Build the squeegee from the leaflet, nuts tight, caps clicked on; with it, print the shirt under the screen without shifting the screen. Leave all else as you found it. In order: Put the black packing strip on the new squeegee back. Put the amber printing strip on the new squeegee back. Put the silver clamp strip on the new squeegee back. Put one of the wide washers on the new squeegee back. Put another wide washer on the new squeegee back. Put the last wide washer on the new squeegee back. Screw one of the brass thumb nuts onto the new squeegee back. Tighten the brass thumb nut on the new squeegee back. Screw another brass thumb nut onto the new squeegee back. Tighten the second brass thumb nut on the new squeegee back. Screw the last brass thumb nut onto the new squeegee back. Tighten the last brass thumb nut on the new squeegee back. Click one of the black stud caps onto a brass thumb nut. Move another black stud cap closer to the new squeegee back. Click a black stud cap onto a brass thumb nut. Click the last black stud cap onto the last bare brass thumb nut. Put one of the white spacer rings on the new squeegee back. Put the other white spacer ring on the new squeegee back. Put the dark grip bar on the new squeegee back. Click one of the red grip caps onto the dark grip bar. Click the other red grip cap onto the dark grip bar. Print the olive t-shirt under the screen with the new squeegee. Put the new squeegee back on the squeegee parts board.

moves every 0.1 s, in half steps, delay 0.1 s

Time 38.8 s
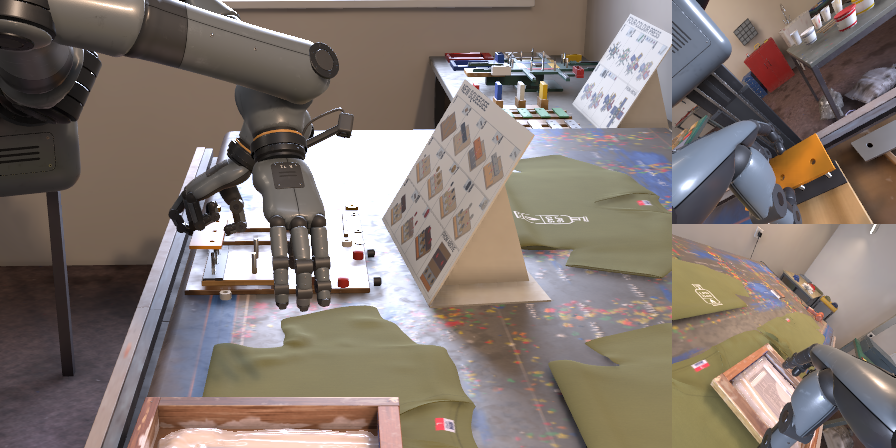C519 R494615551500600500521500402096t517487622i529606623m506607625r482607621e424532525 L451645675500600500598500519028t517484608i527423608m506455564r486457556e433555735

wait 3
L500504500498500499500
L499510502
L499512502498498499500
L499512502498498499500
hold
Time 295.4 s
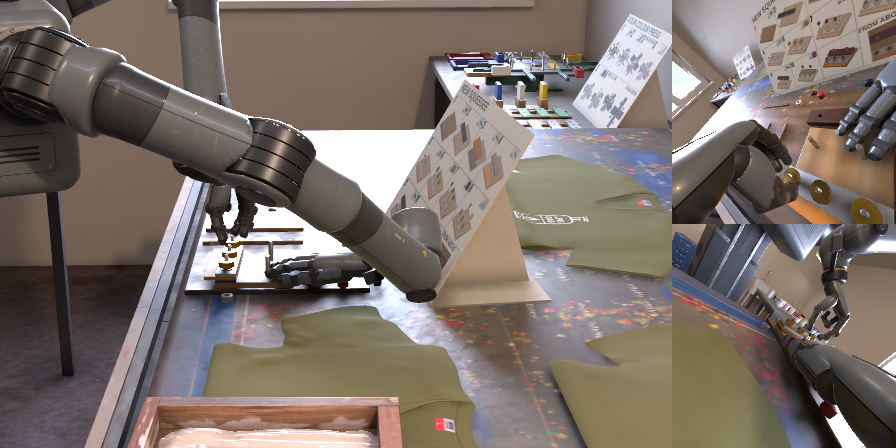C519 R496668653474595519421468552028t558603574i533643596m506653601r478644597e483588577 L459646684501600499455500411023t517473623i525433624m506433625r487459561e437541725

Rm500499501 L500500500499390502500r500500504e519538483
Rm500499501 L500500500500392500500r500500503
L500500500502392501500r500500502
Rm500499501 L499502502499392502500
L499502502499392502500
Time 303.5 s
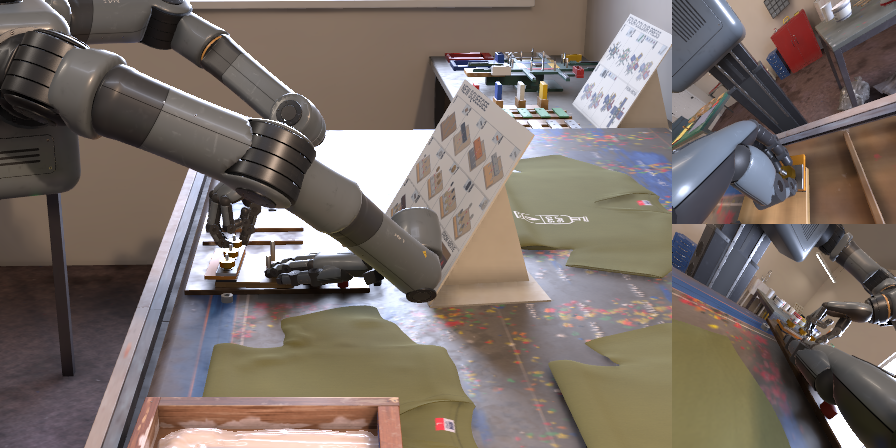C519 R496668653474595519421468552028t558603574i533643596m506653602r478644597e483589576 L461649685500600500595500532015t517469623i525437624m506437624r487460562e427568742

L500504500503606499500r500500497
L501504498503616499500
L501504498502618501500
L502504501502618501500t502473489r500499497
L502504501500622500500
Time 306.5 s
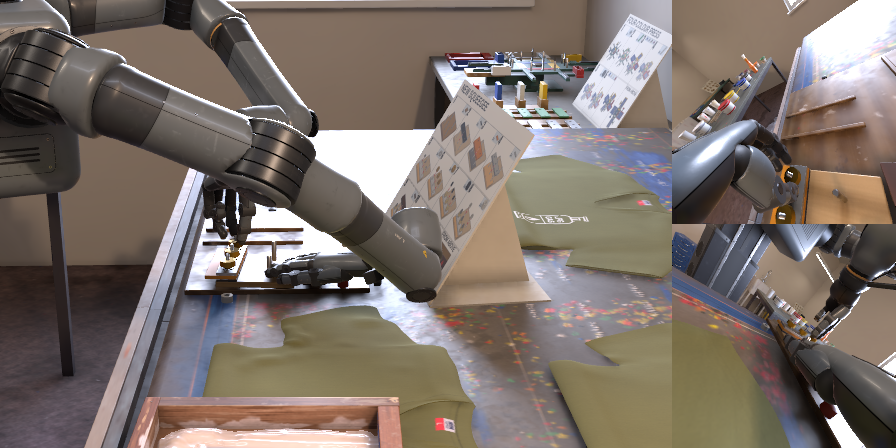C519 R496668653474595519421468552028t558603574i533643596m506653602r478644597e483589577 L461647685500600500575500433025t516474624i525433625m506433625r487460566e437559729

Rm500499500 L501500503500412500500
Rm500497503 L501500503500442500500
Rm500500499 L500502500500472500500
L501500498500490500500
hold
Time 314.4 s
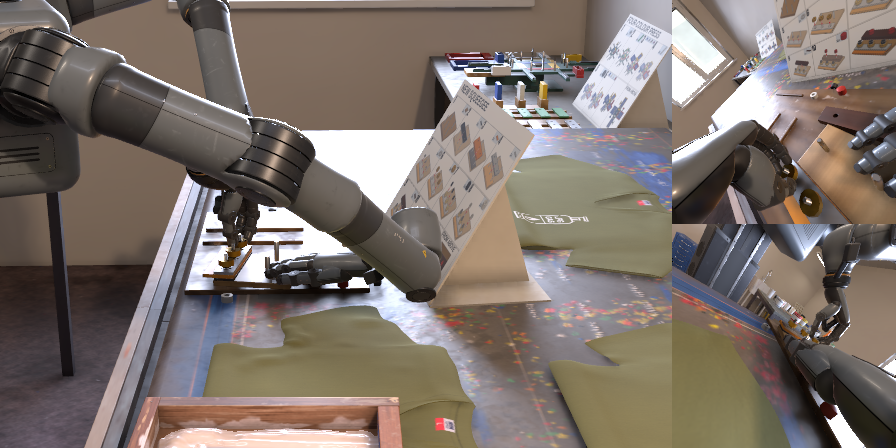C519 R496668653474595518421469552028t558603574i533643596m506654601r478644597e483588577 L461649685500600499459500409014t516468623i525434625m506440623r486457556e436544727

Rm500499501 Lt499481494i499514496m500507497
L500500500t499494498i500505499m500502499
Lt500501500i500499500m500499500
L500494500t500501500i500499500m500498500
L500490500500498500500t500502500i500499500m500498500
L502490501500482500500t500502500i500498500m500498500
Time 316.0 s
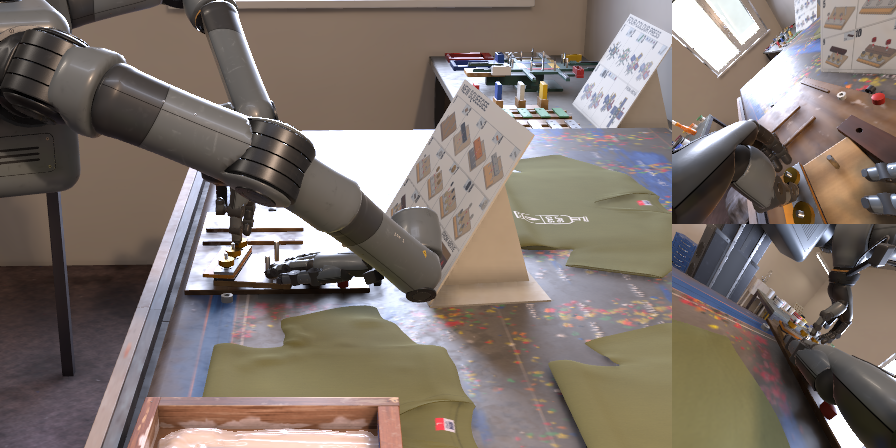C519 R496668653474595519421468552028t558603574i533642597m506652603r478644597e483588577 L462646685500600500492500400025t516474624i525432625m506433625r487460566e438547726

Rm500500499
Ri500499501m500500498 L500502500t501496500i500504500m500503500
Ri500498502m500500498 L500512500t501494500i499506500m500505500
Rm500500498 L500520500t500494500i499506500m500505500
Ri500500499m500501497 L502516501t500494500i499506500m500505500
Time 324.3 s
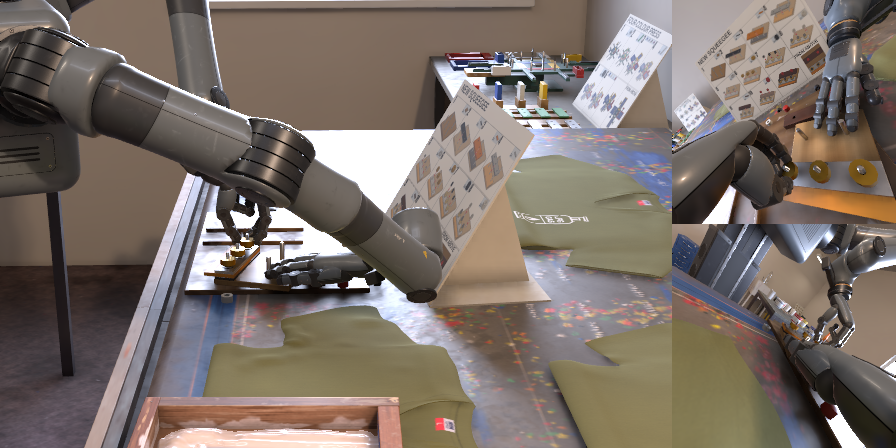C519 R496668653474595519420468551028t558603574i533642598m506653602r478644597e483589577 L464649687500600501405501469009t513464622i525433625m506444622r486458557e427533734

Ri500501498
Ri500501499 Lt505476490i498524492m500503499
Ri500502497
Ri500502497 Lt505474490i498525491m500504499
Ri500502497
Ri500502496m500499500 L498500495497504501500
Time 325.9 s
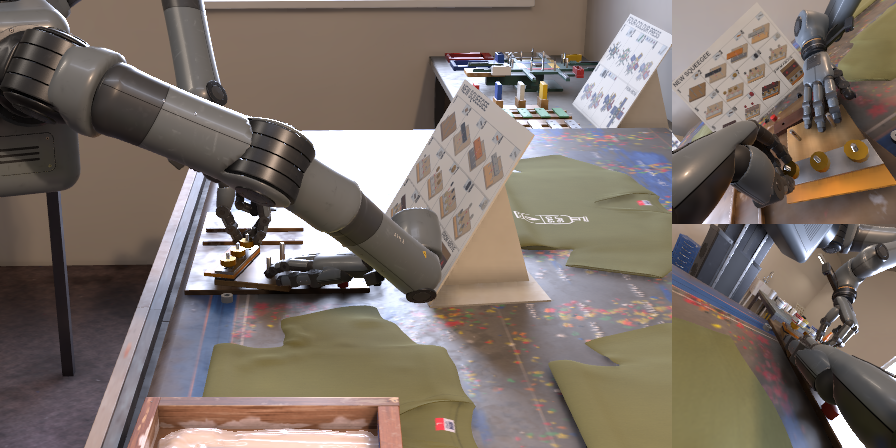C519 R496668652474595519420468551028t558603574i533642594m506653601r478644597e483589577 L464649687500600500400500491004t513462622i525434625m506448622r486458557e424530735

Ri500502499 Lt509478491i498523491m500505496
Ri500502499
Ri500502500 Lt507484494i498518494m500504497
Rm500498502 Lt502494498i499506498m500499501
Ri500501500 L501500494t499500500i500499500m500497503
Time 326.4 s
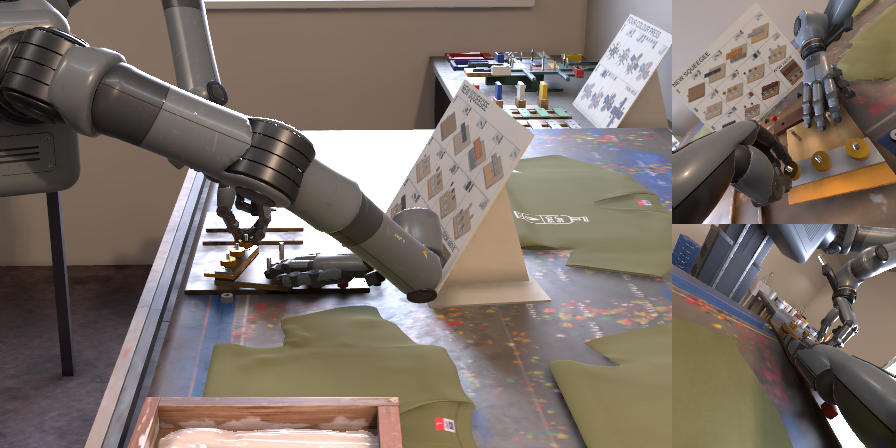C519 R496668652474595519420468551028t558603574i533643596m506653601r478644597e483589577 L464649687500600500400500492004t512462622i525434625m506450620r486458557e424530735

L500494496t500501500i500499500m500496502
L500492496t501501500i500499500m500495502
Rm500498502 L502494496t501502500i500499500m500495501
L501498498t501507500i500495499m500489501r500501501
Ri500501500 Lt503508501m500484502r500501505
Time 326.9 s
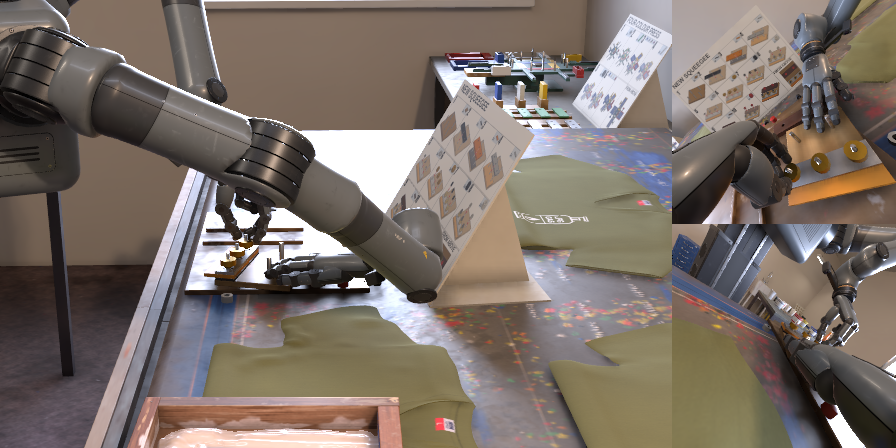C519 R496668652474595519420468551028t558603574i533642596m506652602r478644597e483589577 L464648686500600500400500492012t512466622i526430625m506445622r487458557e423529735

Rm500498503 Lt503507501i500496499m500483502r500502506
Ri500501499m500499502 Lt503504501m500484503r500502506
Ri499500500 L502498496t502503501i500501500m500487503r500501505
Ri500501498m500499501 L500496500i500503500m500499501
Ri500502497 L500488500500498500500i500504500m500505500
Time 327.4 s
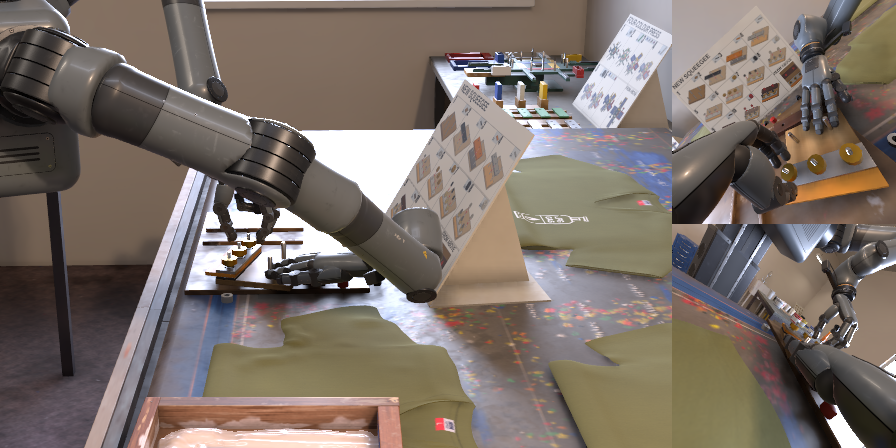C519 R496668653474595519421468552027t558603574i533642598m506652602r478644597e483589577 L464647686500600500400500492031t516474623i526427624m506426625r487460565e423528735

L497476496500496500500i500505500m500507500r500500501
L496466477500490500500m500504500
Ri500502496m500500501 L495460451500480500500
Ri500502496 L490472428500470500500i500501500
Ri500502496 L486494414500464500500
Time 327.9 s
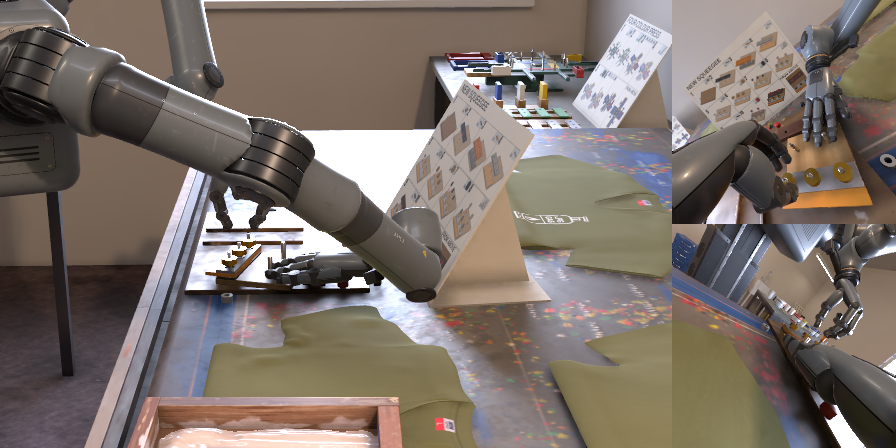C519 R496668653474595519421468552028t558603574i533642598m506653602r478644597e483589577 L462639677500600500402500478026t516474624i525432624m506432625r487460566e426525729

Ri500502495m500497503 L486514417500466500500e572540423
L489528432500474500500e562544429
L490528456500482500500
Ri500502495m500499500 L494520478
Ri500501499 L498508495500496500500
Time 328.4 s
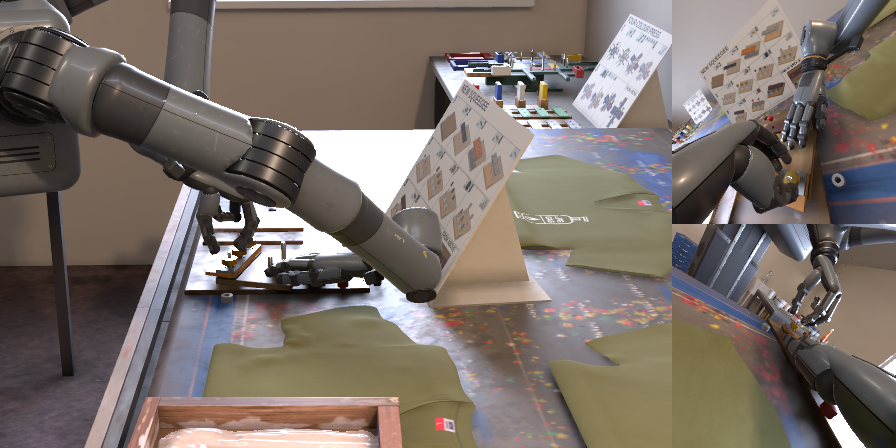C519 R496668653474595519421468552028t558603574i533643593m506653601r478644597e483588577 L459644662500600500409500458025t516474624i525432624m506432625r487460566e440535713

hold
Ri500500501m500499502 L500500500
Ri500500501m500500501
Ri499500502m500498502 L500500500
Ri499499502m500499501
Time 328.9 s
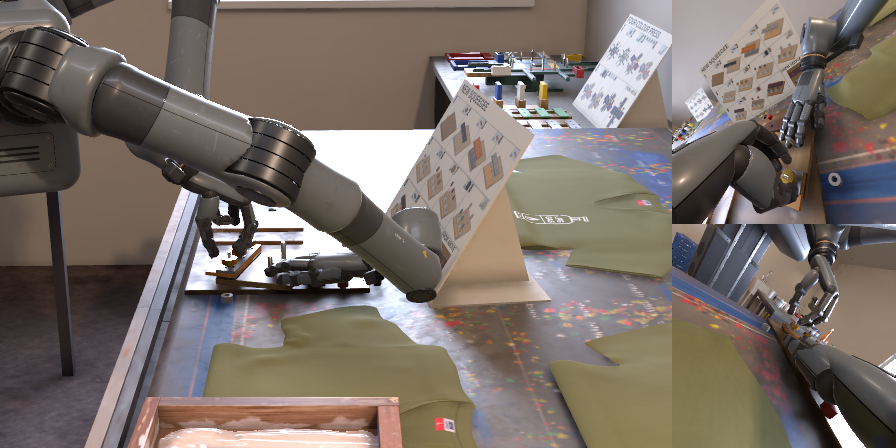C519 R496668653474595519421468552029t558603574i534644594m506653601r478644597e483588577 L459645662500600500410500457025t516474624i525432624m506432625r487460566e440535713

Rm500499501
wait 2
Ri500501500 L498504504
Rm500499502 L497508505t501497500i500502500m500503500
Ri499499502 L496512507t501495500i500504500m500505500
Ri499498502 L497512505i500504500m500505500
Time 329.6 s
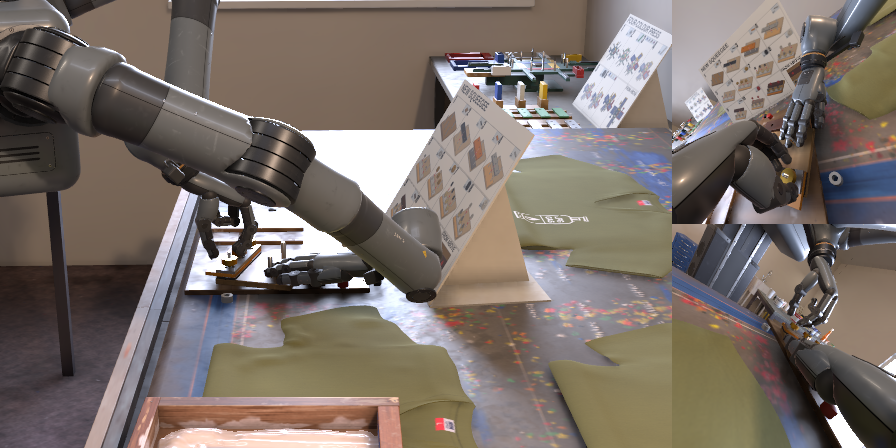C519 R496668653474595519421468552029t558603574i534644595m506654601r478644597e483588577 L459646662500600500410500457023t517473624i525433624m506434625r487460566e440536713

L498506504t500495500i500504500m500505500
Lt500496500i500504500m500505500
L497504501t500496500i500504500m500505500
Rm500499501 Lt500496500i500505500m500505500
Lt500496500i500505500m500505500
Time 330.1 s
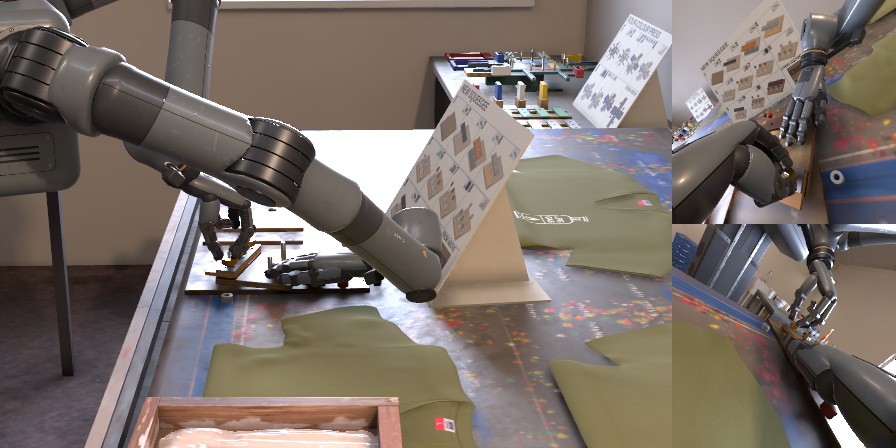C519 R496668653474595519421468552028t558603574i533642597m506653602r478644597e483588577 L459647663501600501410501457010t517466624i525439625m506439625r487460566e440536713

Rm500499500 L496504500499506502500t500496500i500505500m500505500
Rm500500499 L496504500497532501500t500495500i500500499m500506500
Rm500499499 L496506500497560501500t500495500i500500499m500501500
Rm500498501 L496504500499572502500t500498500i500502500m500501500
Rm500499501 L494504499500570500500t500495498i500505500m500502499
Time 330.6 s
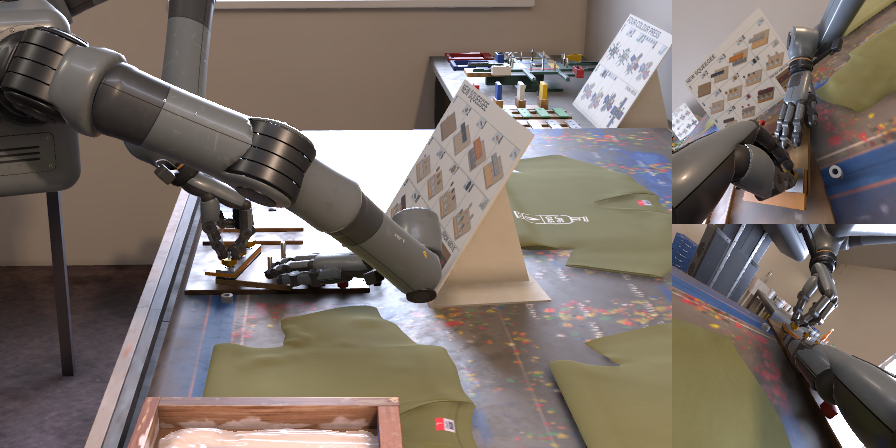C519 R496668653474595519421468552028t558603574i533643596m506653600r478644597e483588577 L459647663501600500401501484001t517460624i525441624m506445624r487460566e436531717

Rm500501499 L496504498500546500500t500494497i499507498r500499498
Lt500492497i499508498m500504499
Rm500499502 Lt501491497m500504499r500500497
Lt501489497i499508498r500500498
Rm500499502 Lt501488496i499508497m500504498r500500498
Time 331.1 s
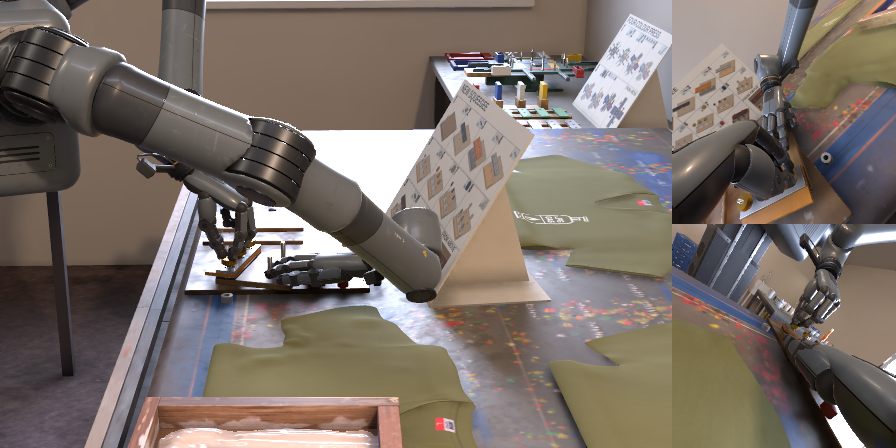C519 R496668653474595519421468552028t558603574i533643596m506653600r478644597e483588577 L459647663501600500401501511000t517460623i524443625m506446624r487460564e434529719

Lt501487495i499509496m500505498
hold
Lt501485494i499510496m500506497r500500499
hold
L496502498t501492497i500505498m500501499r500500501
L496500498t500504499i500496499m500493500r500500503
L498496499t499513500i501490500m500487501r500500505
Ri499500500 L499490497t499515500i501490499m500487501
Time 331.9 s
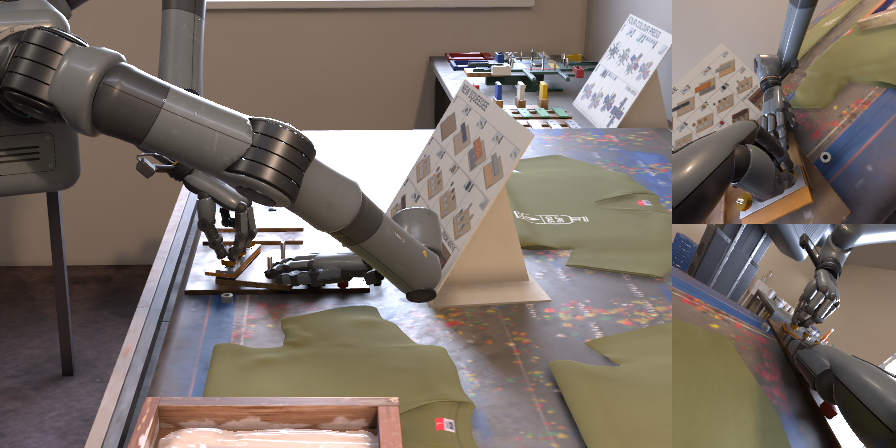C519 R496668653474595519421468552028t558603574i533642597m506653601r478644597e483588577 L459647663501600500401501511007t517463623i525439624m506440624r487460565e434528719

Lt500511501i501493500m500491501
Ri500501500 Lm500497500
hold
Rm500499502 Lm500501500
Ri500501499 L500500500500498500500
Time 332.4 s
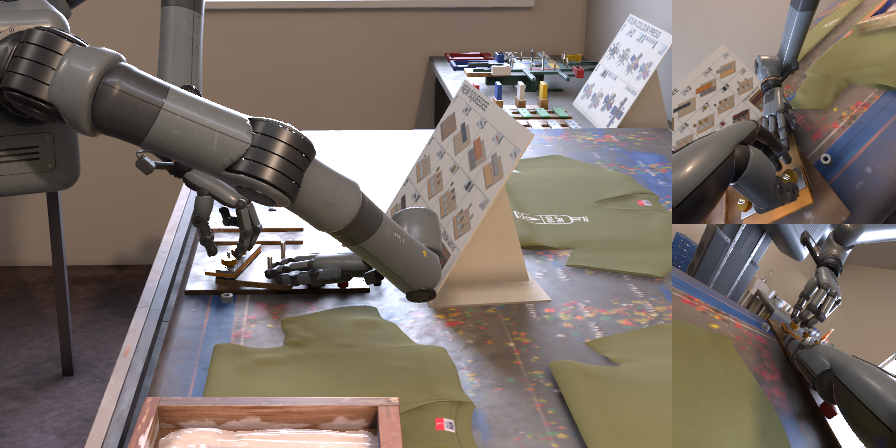C519 R496668653474595519421468552029t558603574i533643596m506654601r478644597e483588577 L459646663501600500401501511026t517474624i525432624m506432624r487459567e434528719

L500500500500482500500
Ri499500500m500497503 L500500500500458500500
Ri500500499m500496504 L499500502500428500500e528534474
Rm500497503 L499502502500404500500
Ri500501498m500500499 L500502500500394500500
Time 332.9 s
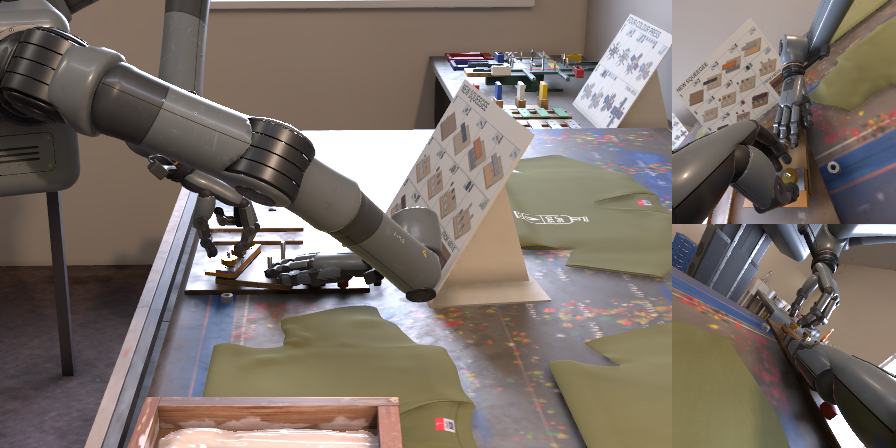C519 R496668653474595519421468552028t558603574i533643596m506652602r478644597e483588577 L459646663501600500407500462025t517474624i525432624m506433624r487459567e439535715

Ri499500500m500499500 L500502500500392500500
Rm500499500 L500502500500390500500e525556471
Rm500499502 L499502502499390502500
Rm500500501 L499500502501390503500
Ri499500501 L500500500502390501500
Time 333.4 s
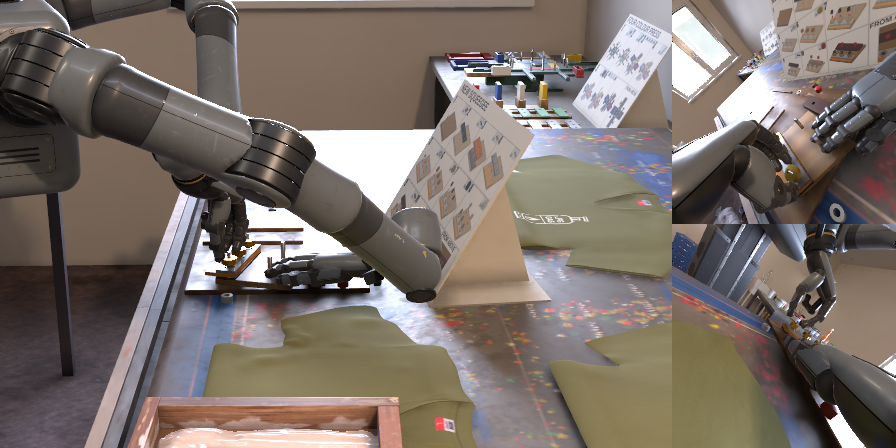C519 R496668653474595519421468552028t558603574i533643596m506653601r478644597e483589577 L459646663500600499485499401025t517474624i525432624m506433624r487459567e445550709

Rm500499502 L500502500502392501500
L500502500500398500500
Ri499500500m500499501 L501502503500418500500
Ri499500500m500498502 L501500503500444500500
Ri499500500 L499500502500472500500
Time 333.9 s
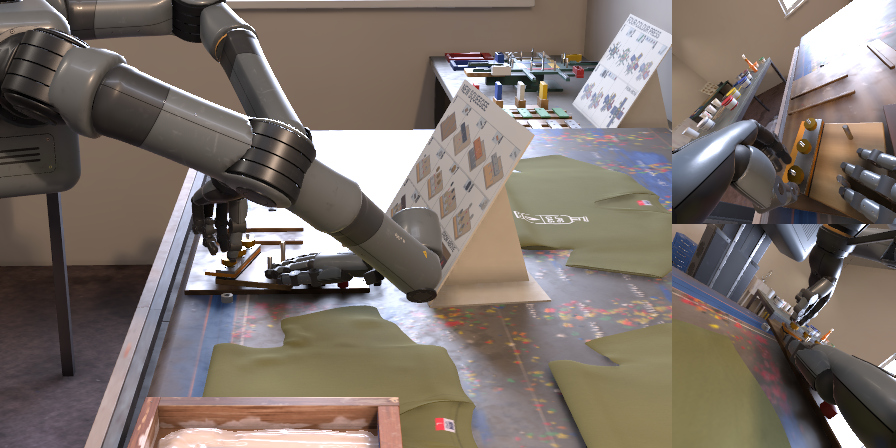C519 R496668653474595519421468552028t558603574i533642597m506652602r478644597e483588577 L459646664500600500562500421025t517474624i525432624m506433624r487459567e445561712

Ri500501499m500499500
Ri500501498m500500499
Ri500501498 L502500501500500500500
Ri500501498m500501498
Ri500502497m500501498
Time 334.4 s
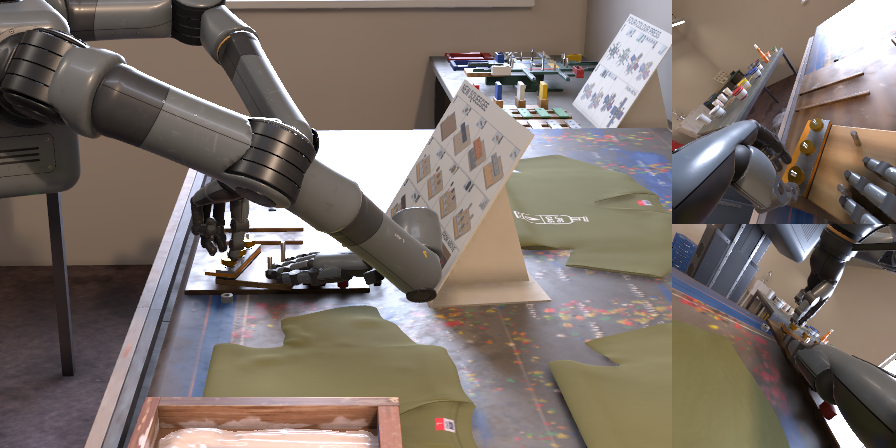C519 R496668653474595519421468552027t558603574i533641599m506652603r478644597e483589577 L459646664500600500565500424025t517474624i525432624m506433624r487459567e445561713

Ri500502496m500501497
Ri500502496m500501497
Ri500502495m500501496
Rm500502495
Ri500503494m500502494 L502502501t500497500i500502500m500502500
Ri500503494m500501496 L505512503t500495500i500504500m500505500
Ri500501497m500500501 L509522505t500495500i500504500
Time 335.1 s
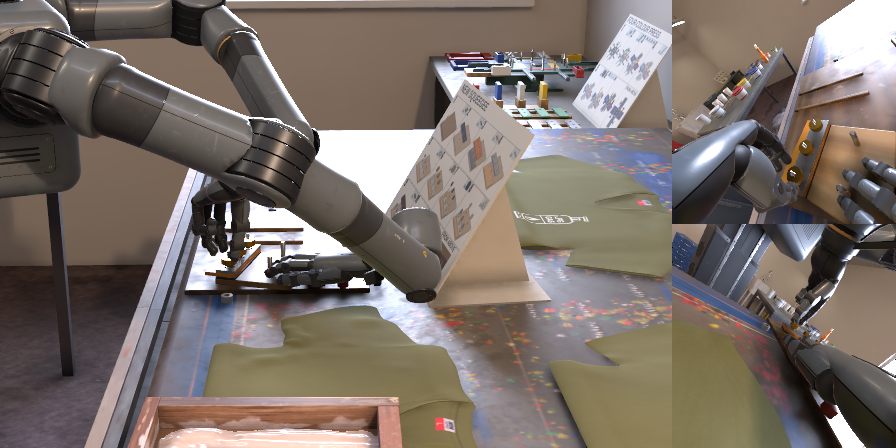C519 R496668653474595518421468552029t558603574i534644593m506654597r478644597e483589577 L459647664500600500565500424021t517472624i525434624m506434624r487459567e445562713

Ri499500500m500502500 L507518504t500495500i500504500m500505500
Ri499500501m500501501 Lt499500500i500499500m500505500
Ri499500502m500498504 Lt501493498i500504499m500503499
Ri499500502m500497504 Lt502480493i499510497m500508496r500500497
Ri499499502 Lt504467486i499517494m500514492
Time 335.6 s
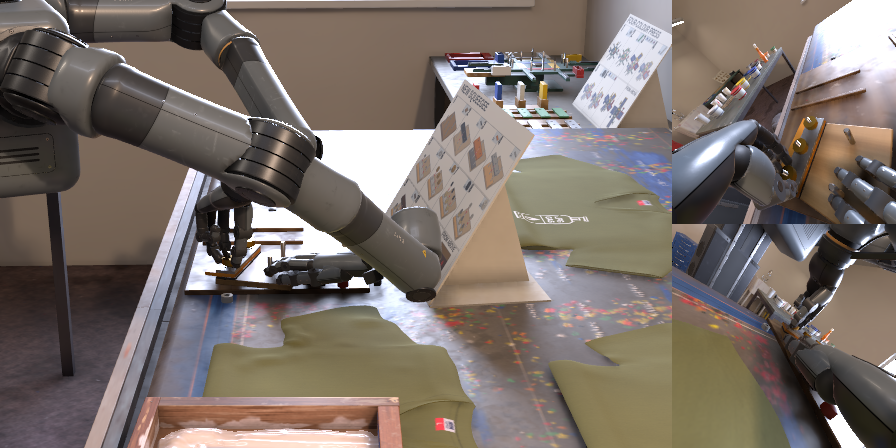C519 R496668653474595518421469552029t558603574i534644593m506654600r478644597e483589577 L460649664500600500565500424016t517469623i525435625m506438624r487459566e445563712

Ri499499502 L500502500498506499500t505466484i499518493m500516492r500500497
Ri499499502 L500500500498530499500r500500497
Ri499499502m500499501 L500500500500558500500i499518494r500500497
Ri499499501 L500500500500572500500t505468485r500500497
Ri499499501 L502500501500570500500i498520493r500500497
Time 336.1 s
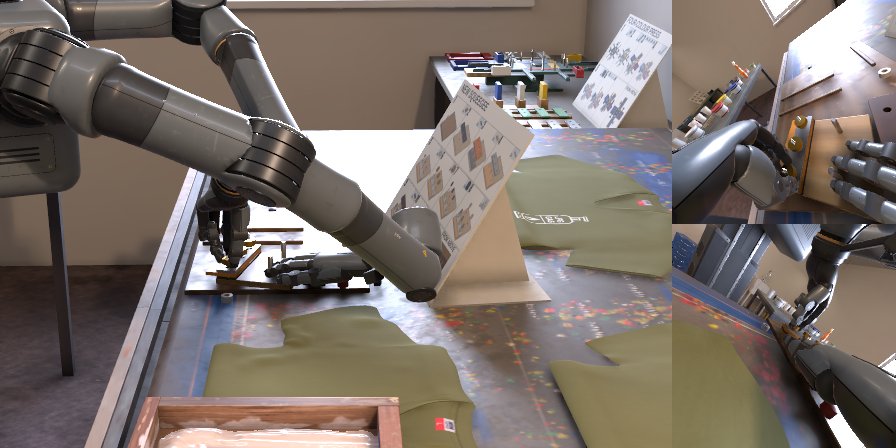C519 R496668653474595519421468552028t558603574i533643596m506653601r478644597e483589577 L460649664500600500534500406013t520466623i525435625m506440624r487459561e446559710

Rm500499501 L502500501500546500500t500469486
Lt498470486r500499497
Rm500499502
Lt496470486m500513494
Ri500500501 Lr500499499
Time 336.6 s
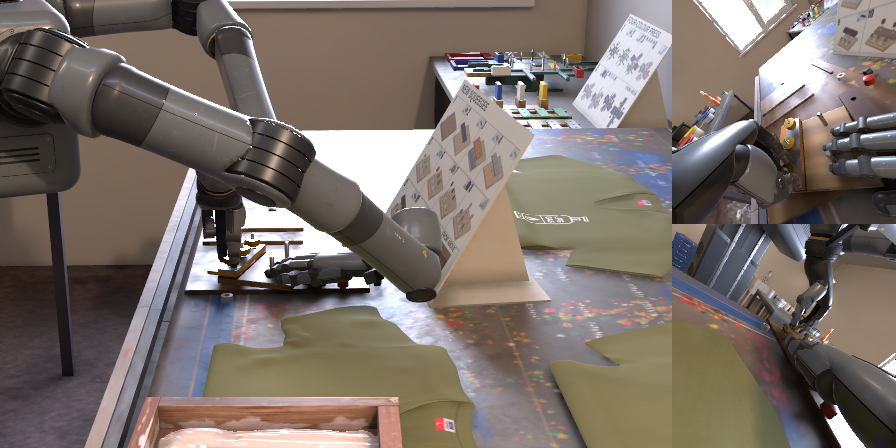C519 R496668653474595519421468552028t558603574i533642596m506653601r478644597e483589577 L460649664500600500515500401012t523466622i525434625m506441623r487458557e446556709

Rm500499501
Rm500499501 Lt495470486r500499499
Ri500500499
Ri500501499 L500500500500504500500
Ri500500499 L500500500500516500500t494470486
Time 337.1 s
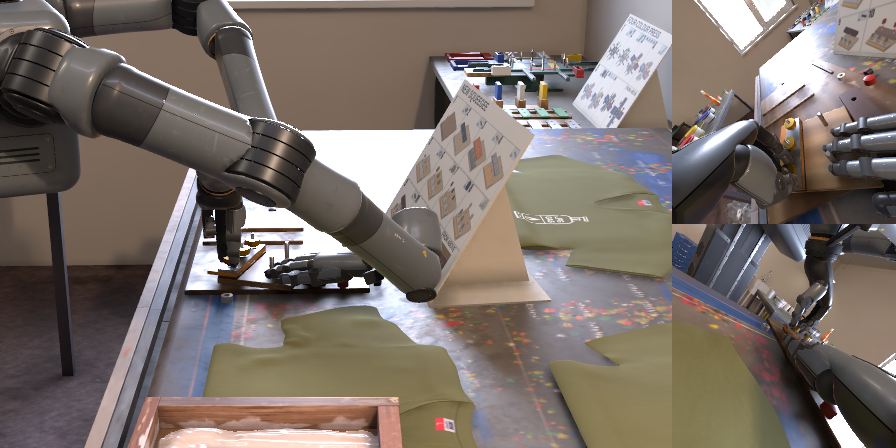C519 R496668653474595519421468552028t558603574i533643596m506653601r478644597e483589577 L460649664500600500515500401012t522466622i525434625m506440624r486457556e446556709

Ri500500501 L500500500498528499500
Rm500499501 L500500500498534499500
L500500500500532500500
Ri500501499 L500500500500520500500
Ri500500499
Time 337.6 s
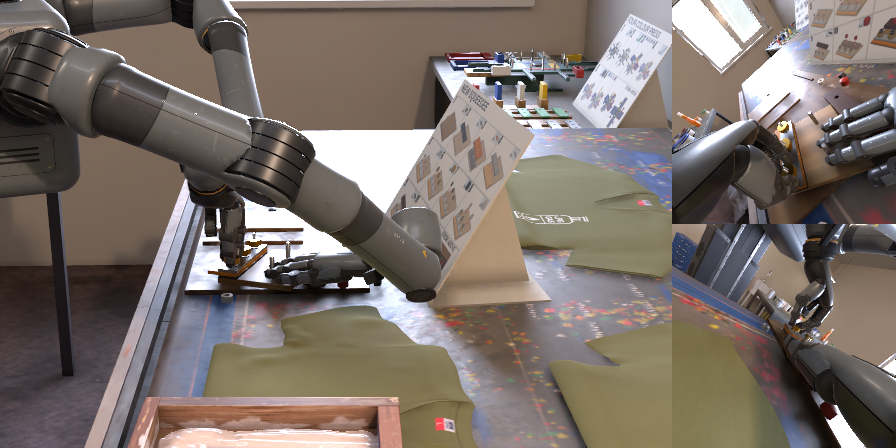C519 R496668653474595519421468552028t558603574i533643597m506653601r478644597e483589577 L460649665500600500492500400013t519466623i525434625m506440624r486457556e445553709

Ri500499500
Ri500500499 Lt495470487i498522492
Ri500499500
Ri500499501
hold
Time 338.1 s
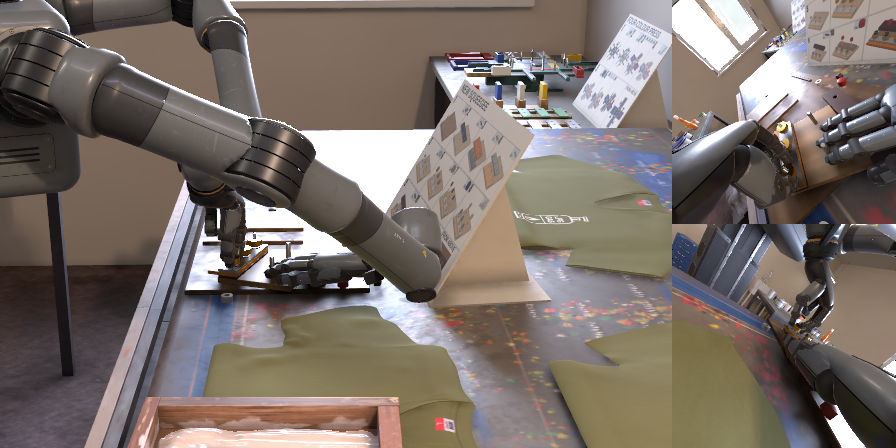C519 R496668653474595519421468552028t558603574i533642596m506653601r478644597e483589577 L460649665500600500491500400013t515466623i525434625m506441624r486457556e445553709

Ri500499502 Lt500468486i498524491m500514493
Ri500499502m500498501 Lt507479492i499518494m500509496
L498500499t505500500i500503499m500500501
Ri500501500 L498498499t504508503i500496501m500497501
Rm500500501 L500494500t503508503i500495501m500496501
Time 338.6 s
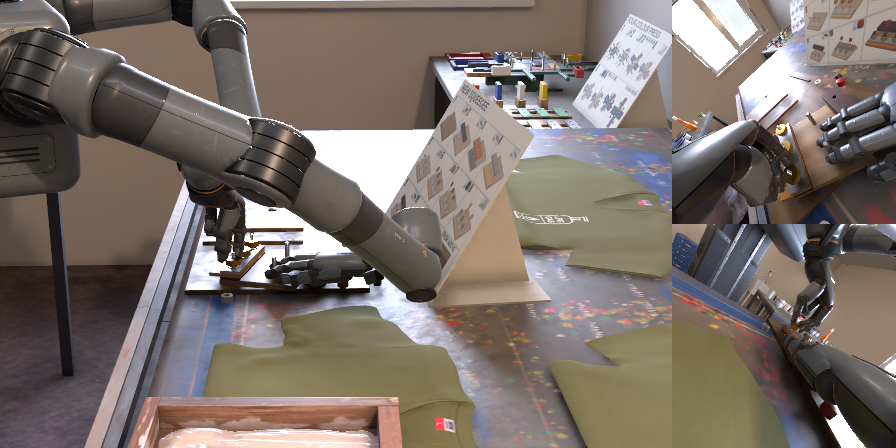C519 R496668653474595519421468552027t558603574i533642597m506652601r478644597e483589577 L460649665500600500490500400002t507459620i525436625m506445623r486457556e445553709

L501492498t502507502i500495500m500496500
Ri500499501 Lt501506501i500496500m500496500
Ri500498502m500498502 L500498500t502508501i500495500m500493501r500501502
Ri500498501 Lt504507501i500498500m500493501r500501505
Ri500499500 Lt506506501i500501500r500503506
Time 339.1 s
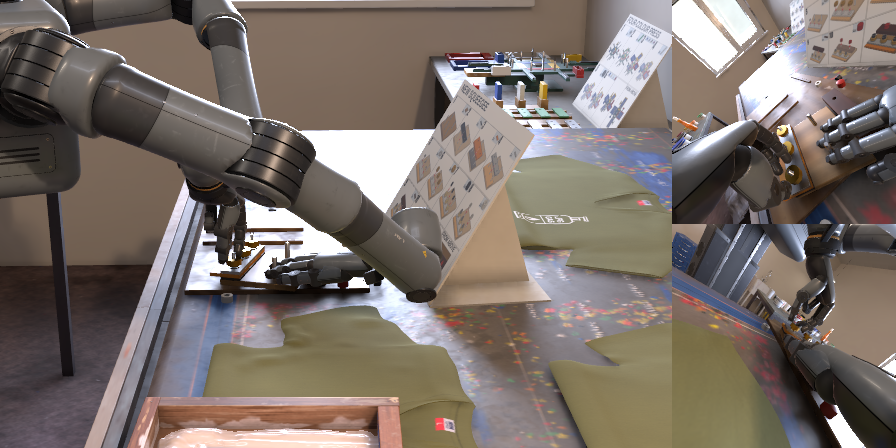C519 R496668653474595519421468552028t558603574i533642597m506653601r478644597e483589577 L460648664500600500490500400021t511470622i526430625m506436624r487458558e445552709

Ri500501499 Lt505503501i500503500m500497501r500502506
R503498499i500500499 Lt504502501r500501505
R504492497 Lr500500504
R507476495i500501499 Lm500499500
R511460492i500500501m500501500
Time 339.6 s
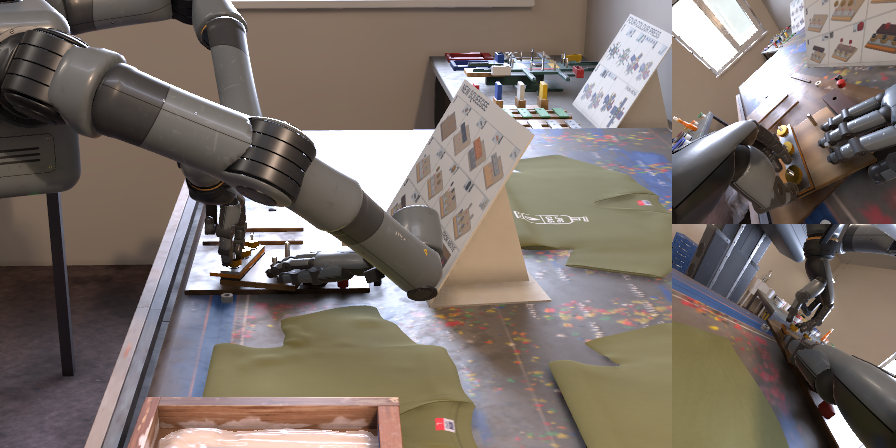C519 R497666652475595518421469552027t558603574i533642596m506651603r478644597e483587576 L460648664500600500491500400025t516474624i525432625m506433625r487460566e445552709

R514448492i500501500m500501499
R514444487
R508436477m500501498
R500428463m500503497
R488420448498502499500m500503496
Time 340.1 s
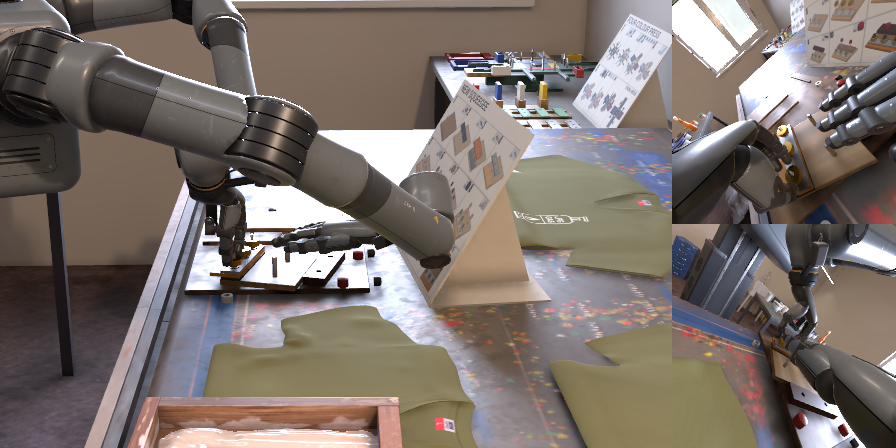C519 R499650647475595518421469552028t558603574i533643596m506651604r478644597e483577567 L460648664500600500491500400025t516474624i525432625m506432624r487460566e445552709

R479412436497502496500
R475410429497500496500
R474410426496500498500
R474422419495502497500
R473438408492502493500
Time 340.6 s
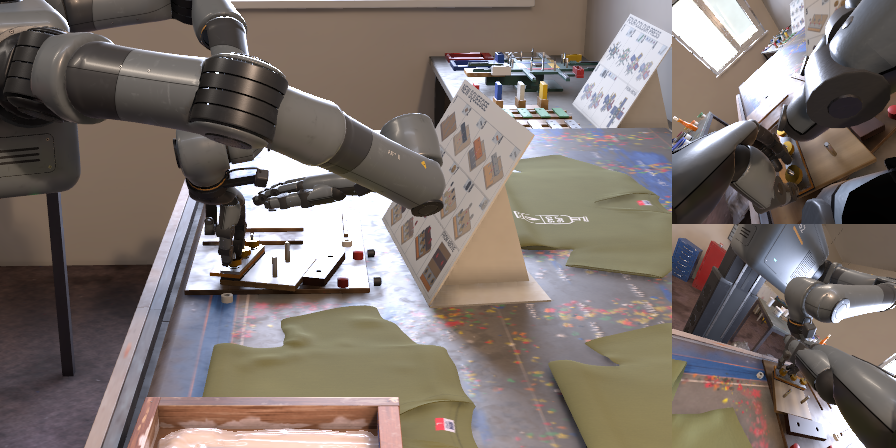C519 R493627628480597516420475555028t558603574i533643596m506653602r478644597e473560546 L460648664500600500490500400025t516474624i525432625m506432624r487460566e445552709

R472454393491502491500
R470460381492500489500
R470472376492502489500r500501499
R474476378491504488500r500501499
R474478385490504490500
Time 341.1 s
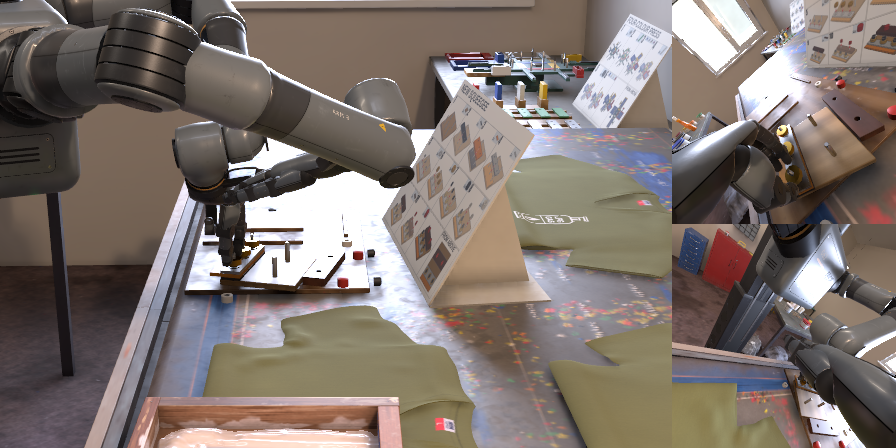C519 R485618597492599508421489560028t558603574i533643596m506653601r478644598e450546528 L460648664500600500490500400025t516474624i525432625m506432624r487460566e445552709

R478480399491502491500
R486488430494500494500
R493494464496500498500
hold
R502502496
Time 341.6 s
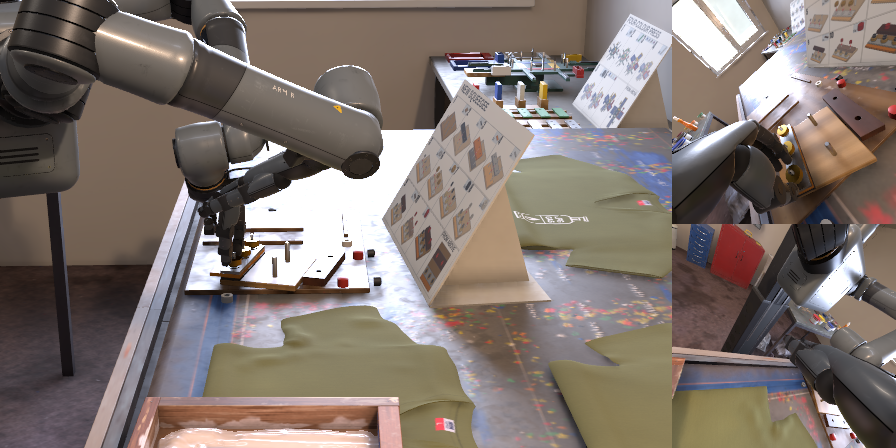C519 R482615581497600504421496561028t558603574i533643596m506653601r478645597e437540524 L460648664500600500491500400025t516474624i525432625m506432624r487460566e445552709

hold
hold
L500496500
L500490500
L499480502
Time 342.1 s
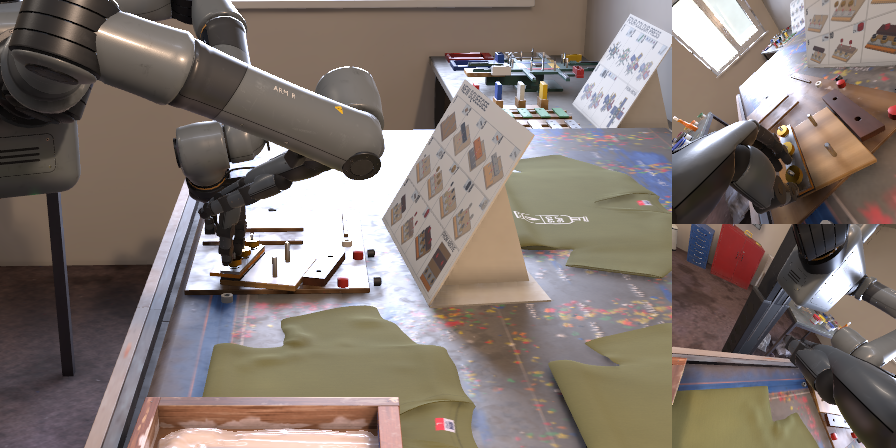C519 R482615581497600504421496561028t558603574i533643596m506653601r478645597e437540524 L460647664500600500490500400025t516474624i525432625m506432624r487460566e445551709

L499474502
L500476500
L500486500
L500494500
hold
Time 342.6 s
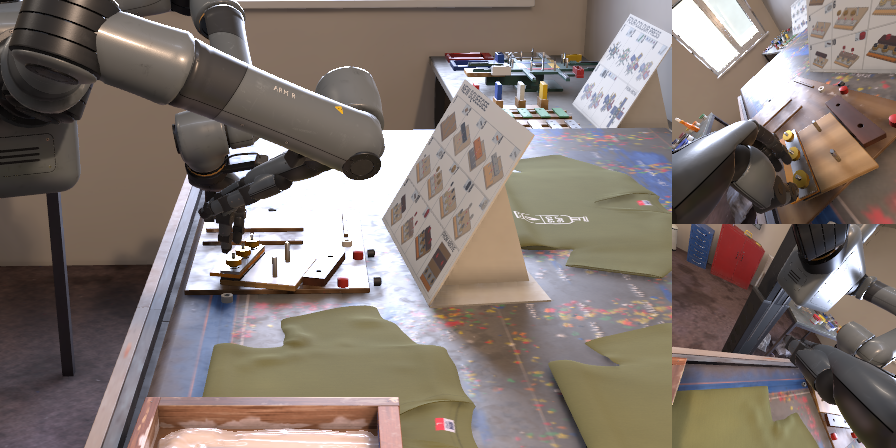C519 R482615581497600504421496561028t558603574i533643596m506653601r478645597e437540524 L460642664500600500490500400025t516474624i525432625m506432624r487460566e444548710

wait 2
Lt500504501i500494501m500504498
Lt500516502i502482502m500516486
Lt500529501i503472501m500524468
Lt501533498i503470498m500519458
Lt501524496i502480497m500507467
